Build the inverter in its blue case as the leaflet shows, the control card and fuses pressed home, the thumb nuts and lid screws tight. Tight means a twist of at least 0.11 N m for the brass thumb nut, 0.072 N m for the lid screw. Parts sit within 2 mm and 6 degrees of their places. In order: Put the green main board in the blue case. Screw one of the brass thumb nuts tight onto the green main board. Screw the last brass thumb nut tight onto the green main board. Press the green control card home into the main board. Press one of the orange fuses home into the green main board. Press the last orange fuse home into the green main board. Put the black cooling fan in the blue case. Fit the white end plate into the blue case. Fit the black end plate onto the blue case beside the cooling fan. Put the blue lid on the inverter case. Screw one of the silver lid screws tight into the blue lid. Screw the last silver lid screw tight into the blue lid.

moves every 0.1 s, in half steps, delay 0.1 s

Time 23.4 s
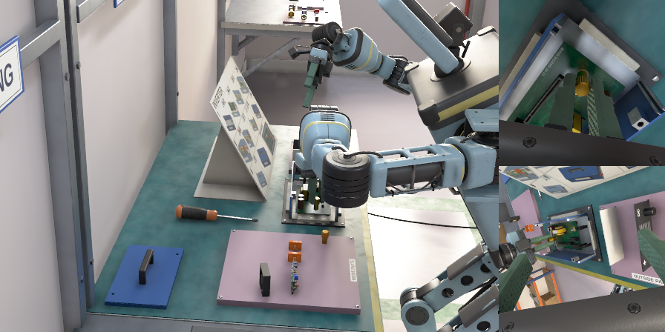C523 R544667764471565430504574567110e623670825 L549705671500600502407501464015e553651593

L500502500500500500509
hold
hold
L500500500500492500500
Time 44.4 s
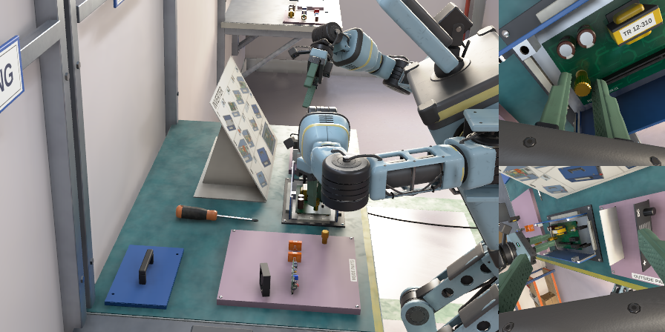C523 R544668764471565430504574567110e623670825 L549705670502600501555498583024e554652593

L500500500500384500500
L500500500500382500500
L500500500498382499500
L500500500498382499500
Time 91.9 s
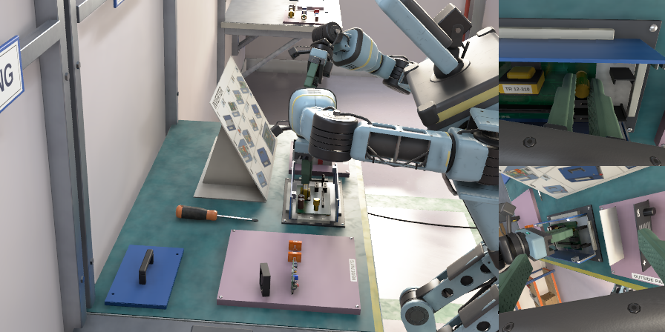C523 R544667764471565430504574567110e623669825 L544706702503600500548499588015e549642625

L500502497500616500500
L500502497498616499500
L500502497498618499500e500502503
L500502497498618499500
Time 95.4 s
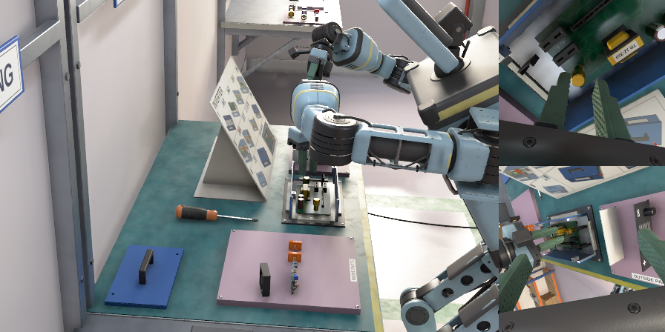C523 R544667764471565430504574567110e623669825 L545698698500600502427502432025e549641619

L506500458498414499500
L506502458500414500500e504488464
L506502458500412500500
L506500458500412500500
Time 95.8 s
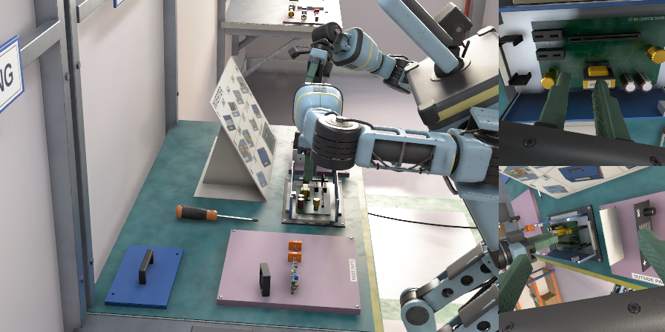C523 R544668764471565430504574567110e623669825 L546698689500600501482501402025e550639611

L507500457501414498500
L507500457500414497500
L506500458498412499500e509488461
L507500459498414499500e511486462
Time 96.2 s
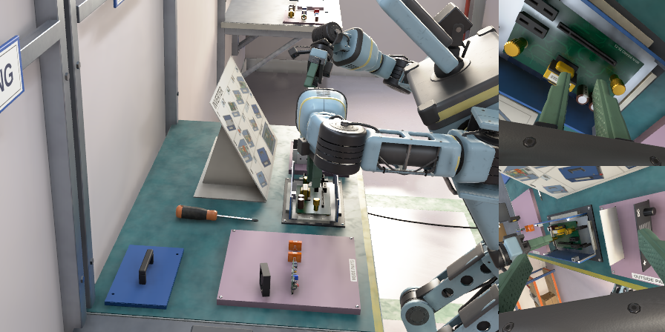C523 R544667764471565430504574567110e623669825 L547698680501600501546500411025e552638602

L507500459500414500500
L505502463500418500500
L503510474500434500500
L501514486500452500500
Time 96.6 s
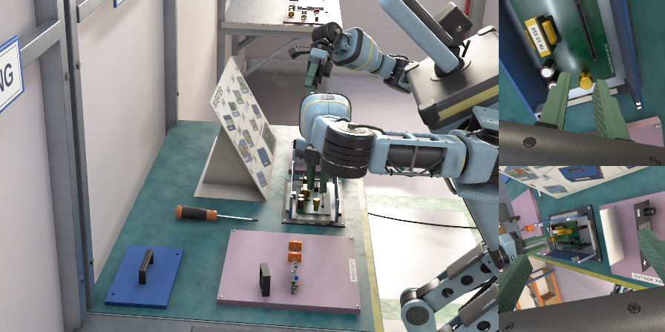C523 R544667764471565430504574567110e624669825 L549698672501600501589499454025e554637594

L501510496500474500500
L501502498500490500500
hold
hold
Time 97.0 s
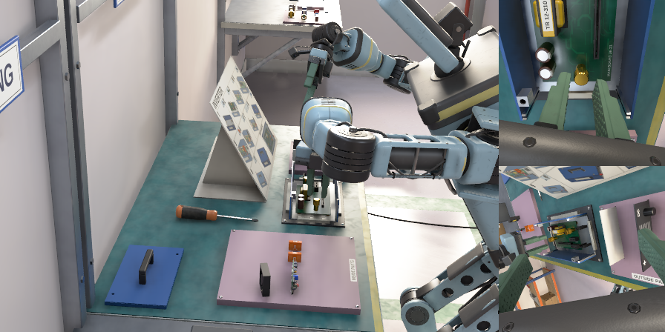C523 R544667764471565430504574567110e624669825 L549700670501600501595499470025e554638594

L499512502
L497524503501502498500
L499528502
L500524500
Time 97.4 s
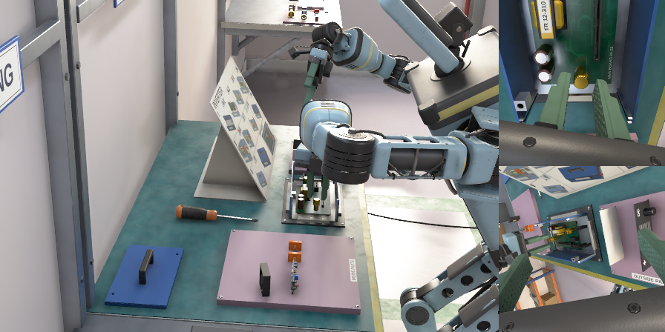C523 R544667764471565430504574567110e624669825 L549703671502600501595499469025e554641594

L500514500
hold
hold
L500500500500500500476
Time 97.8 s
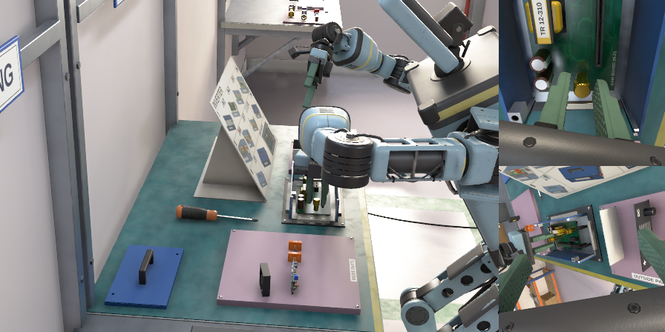C523 R544667764471565430504574567110e624669825 L549706671502600501595499469025e553642594

hold
hold
hold
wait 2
L500500500500544500500e500494500
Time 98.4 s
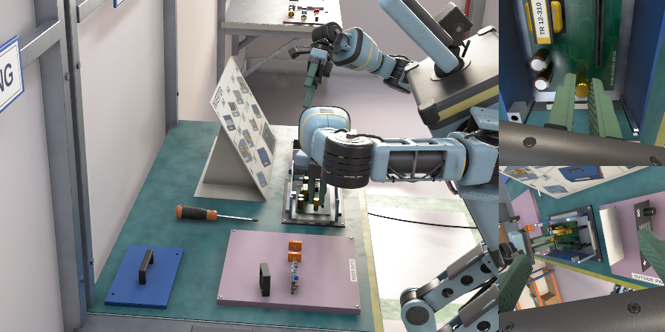C523 R544667764471565430504574567110e624669825 L549706671502600501595499469015e553642594

L500500500500588500500
L500500500500604500500
L500500500500606500500e500502500
L500500500500606500500
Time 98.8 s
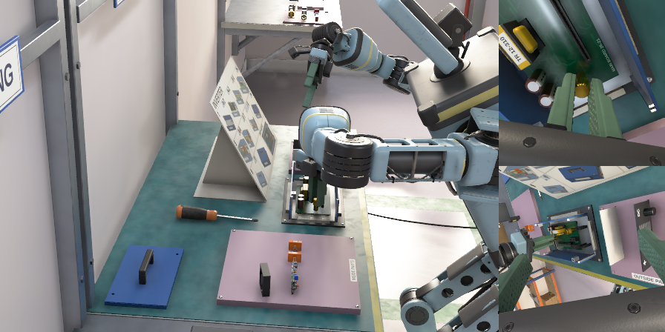C523 R544667764471565430504574567110e623669825 L549706671501600501553500415015e553642594

L500500503500606500500
L502500501500606500500
L499500502502606501500e500502500
L499500502501608498500
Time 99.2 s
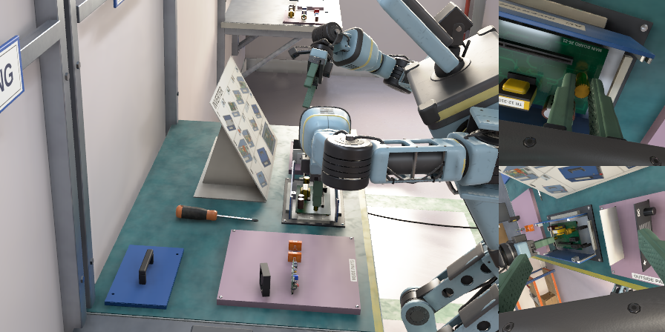C523 R544668764471565430504574567110e623669825 L549706671501600501477501403015e553643594

R500500500 L500500500501608498500
L502500501500606500500e500496500
L500500500500598500500
L500500500500562500500
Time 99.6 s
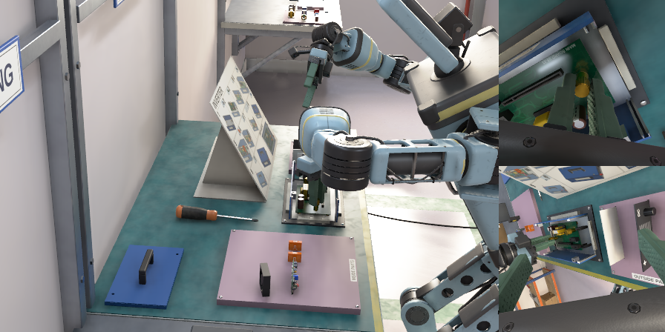C523 R544667764471565430504574567110e623669825 L549706671501600501416502445015e553643594

L500500500500524500500
hold
hold
L500500500500502500510
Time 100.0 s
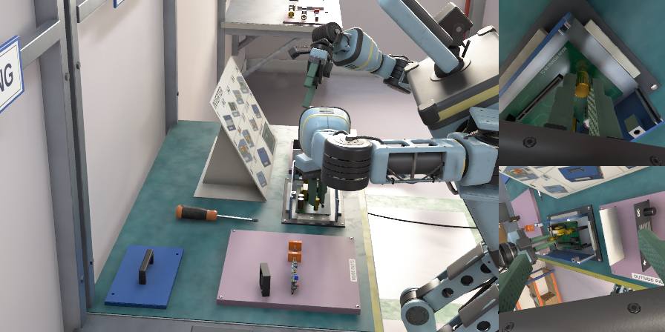C523 R544668764471565430504574567110e623669825 L549706671501600501411501454015e553643594

hold
hold
hold
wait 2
L500472497500496500500
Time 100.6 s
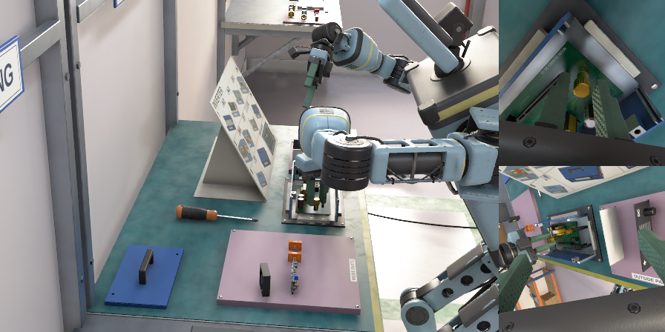C523 R544668764471565430504574567110e623669825 L549706671501600501411501455025e553643594

L498446490500488500518
L492438462502464501500
L486448432500438500500
L482468412500420500500e540480424
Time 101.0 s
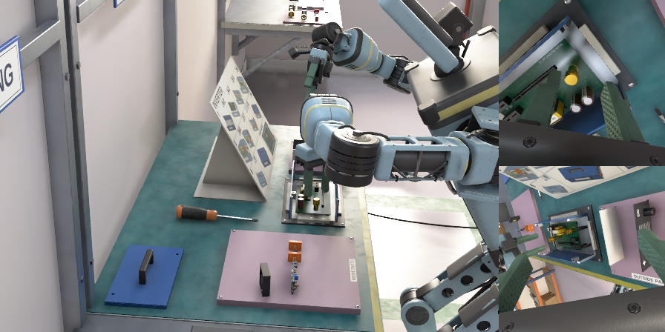C523 R544668764471565430504574567110e623669825 L547694663501600501425501433043e557637586

L479490405500412500500e545490420
L479500403500408500500e551498420
L478502401500408500500
L480502401500408500500
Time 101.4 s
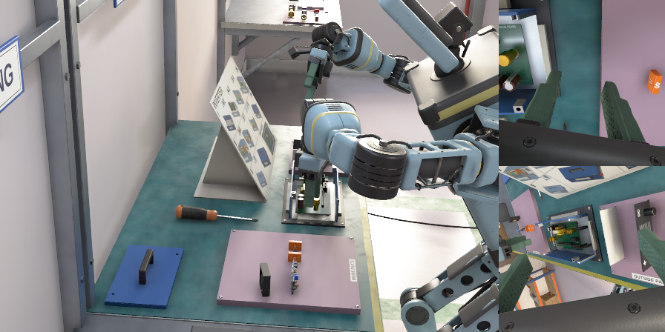C523 R544668764471565430504574567110e623669825 L542693642500600501484501401043e568637569

L479500403500408500500
L479502403498408499500e554504446
L479502403498408499500e555506449
L479500403500408500500e557508453
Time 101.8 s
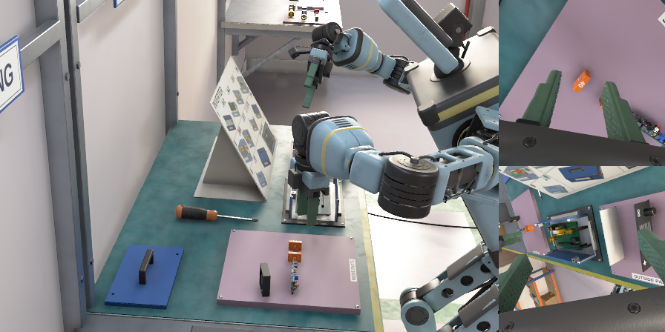C523 R544668764471565430504574567110e623669825 L538693621501600501551501414043e580639556

L478502401499410502500e554506459
L479504403497410500500
L479500405498412499500
L482500418500422500500
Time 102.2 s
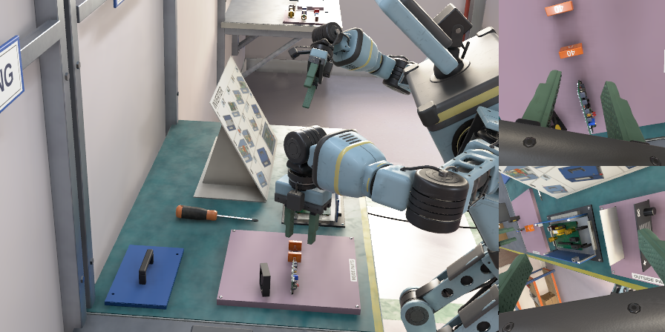C523 R544667764471565430504574567110e623670825 L533693600500600501594500465043e591641549

L487502435499438502500
L494500464499466502500
hold
hold
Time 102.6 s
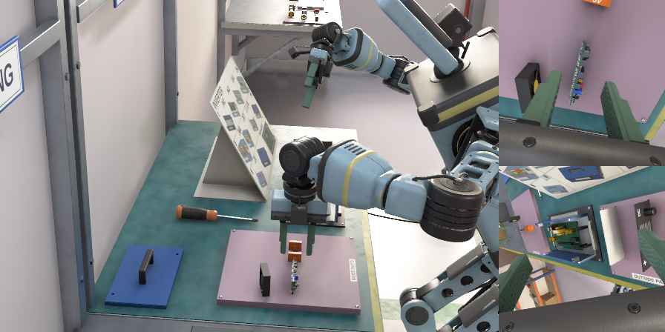C523 R544667764471565430504574567110e623670825 L531694591500600500600500494043e594642546

hold
hold
hold
L498516493500500500483
L496532489
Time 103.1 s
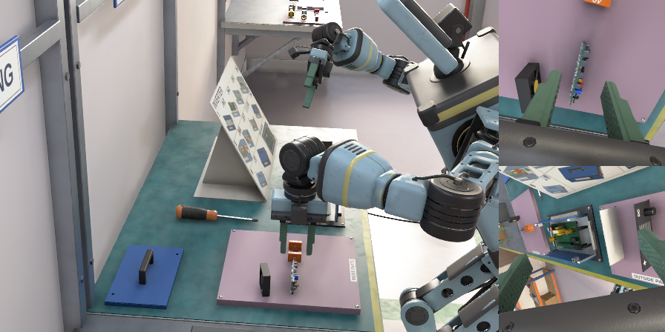C523 R544668764471565430504574567110e623670825 L531694591500600500600501493042e594642546

L497544487
L498544490
L499540494498500499500e497502500
L500530497
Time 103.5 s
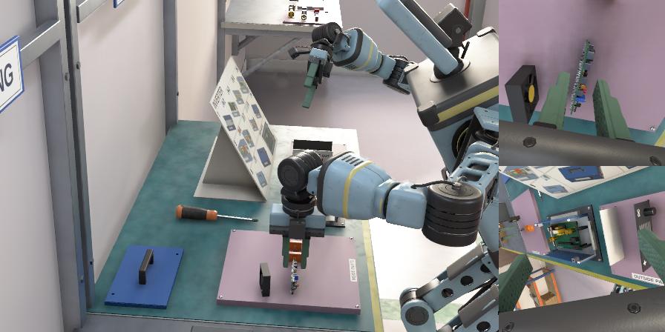C523 R544668764471565430504574567110e623669825 L531703588500600500600500494026e595644546

L499516502
hold
hold
L500498500500500500475
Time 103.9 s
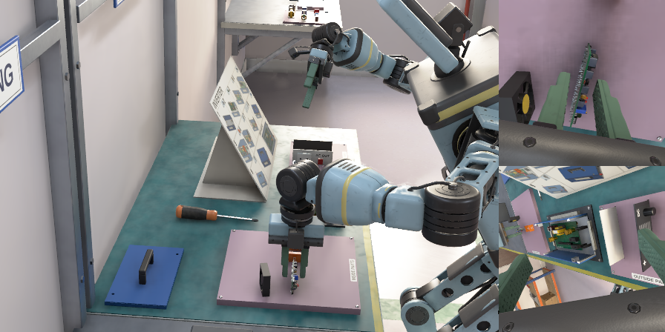C523 R544668764471565430504574567110e623669825 L531706589500600500600500493026e594644546

hold
L500500500
hold
hold
